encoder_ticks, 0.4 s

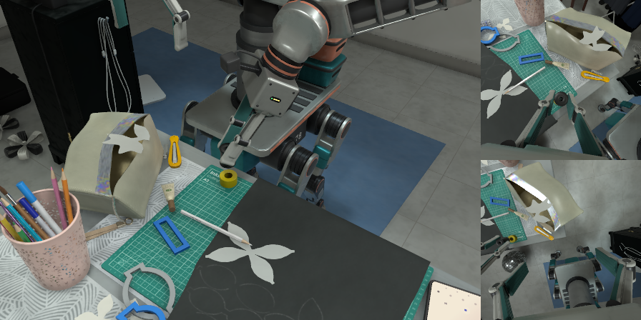R joints 130 6 -92 93 -101 108 -128, 493 42 224, 0 0 -100, 0 -100 0, 144. L joints -32 118 40 130 100 -50 33, 541 263 89, 33 -32 -89, -71 -71 0, 28. Torso joints 163. Camera 1041 653 619, -61 -44 -66, -59 81 0
3530,2111,1001,3104,895,3281,591,144,1682,3388,2500,3532,3181,1479,2420,28,163

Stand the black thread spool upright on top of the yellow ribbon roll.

3532,2111,1002,3105,894,3282,592,144,1684,3389,2490,3537,3171,1485,2424,0,162
